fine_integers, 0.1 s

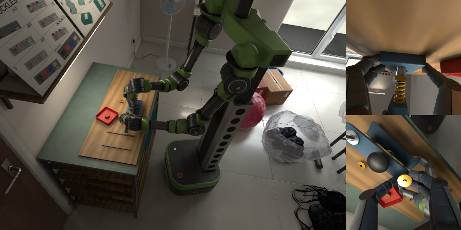R 542 -44 1011, -1 0 -100, -49 87 0, 21, tips 0 -19 145, 12 19 147, -12 20 147. L 548 -28 915, -22 -69 -69, 96 -29 -2, 80, tips 0 47 145, 12 -52 146, -12 -46 146. Base. Camera 558 919 2082, -19 -62 -76, -98 17 11
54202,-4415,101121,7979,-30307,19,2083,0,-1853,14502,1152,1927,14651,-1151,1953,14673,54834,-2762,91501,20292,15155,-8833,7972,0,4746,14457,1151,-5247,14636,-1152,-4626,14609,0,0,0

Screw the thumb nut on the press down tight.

54212,-4351,101556,8108,-30262,19,2562,0,-2153,14502,1151,2227,14651,-1152,2253,14673,54727,-2727,91123,20358,15052,-8599,6500,0,407,13339,1152,-1215,13986,-1151,-1601,14203,11,-11,-4
